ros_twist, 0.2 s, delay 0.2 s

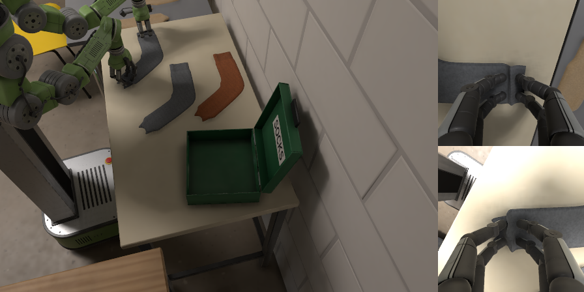R 358 108 16, 0 0 -100, 84 54 0, 16, tips 18 -15 146, 18 17 146, -18 16 146, -18 -16 147. L 504 369 16, 0 0 -100, 2 100 0, 14, tips 18 15 147, 18 -16 146, -18 -16 146, -18 16 146. Base. Camera 361 -1048 1119, 18 53 -83, 94 -34 -1

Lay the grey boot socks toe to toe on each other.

right_twist: {linear: {x: 0.015, y: 0.007, z: 0.000}, angular: {x: 0.00, y: 0.00, z: 0.00}}
right_gripper: {position: 0.004}
right_thumb: {thumb_x: 0.000, thumb_y: 0.011, thumb_z: 0.000}
right_index: {index_x: 0.000, index_y: -0.011, index_z: 0.000}
right_middle: {middle_x: 0.000, middle_y: -0.012, middle_z: 0.000}
right_ring: {ring_x: 0.000, ring_y: 0.014, ring_z: 0.000}
left_twist: {linear: {x: -0.004, y: -0.010, z: 0.000}, angular: {x: 0.00, y: 0.00, z: 0.00}}
left_gripper: {position: 0.001}
left_thumb: {thumb_x: 0.000, thumb_y: -0.015, thumb_z: 0.000}
left_index: {index_x: 0.000, index_y: 0.006, index_z: 0.000}
left_middle: {middle_x: 0.000, middle_y: 0.010, middle_z: 0.000}
left_ring: {ring_x: 0.000, ring_y: -0.013, ring_z: 0.000}
cmd_vel: {linear: {x: 0.000, y: 0.000}, angular: {z: 0.00}}
